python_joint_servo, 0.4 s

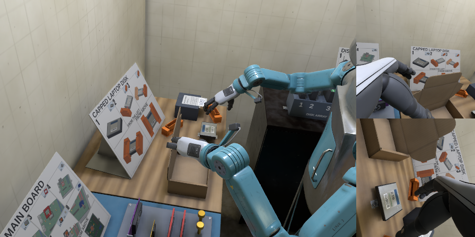R joints 40 44 -37 115 32 -78 2, 522 -253 137, 19 -33 -92, 82 57 -4, 88, tips 15 -3 125, 21 99 126, 4 101 125. L joints 36 38 -8 115 62 -72 56, 532 192 292, 10 -77 -63, -99 -12 -1, 96, tips 15 12 123, 21 -106 124, 4 -106 125. Torso joints 324. Base. Camera 389 929 939, 20 -78 -59, -95 -30 7
right.servo_j([0.700, 0.761, -0.638, 2.008, 0.565, -1.368, 0.040])
right.gripper.move(0.088)
right.move_thumb(0.015, -0.003, 0.125)
right.move_index(0.021, 0.099, 0.126)
right.move_middle(0.004, 0.101, 0.125)
left.servo_j([0.635, 0.665, -0.140, 2.004, 1.089, -1.262, 0.975])
left.gripper.move(0.096)
left.move_thumb(0.015, 0.012, 0.123)
left.move_index(0.021, -0.106, 0.124)
left.move_middle(0.004, -0.106, 0.125)
torso.move(0.324)
base.move(0.000, 0.000, 0.000)

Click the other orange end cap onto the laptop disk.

right.servo_j([0.689, 0.589, -0.731, 1.914, 0.211, -1.483, 0.279])
right.gripper.move(0.089)
right.move_thumb(0.015, -0.006, 0.125)
right.move_index(0.021, 0.099, 0.125)
right.move_middle(0.004, 0.099, 0.125)
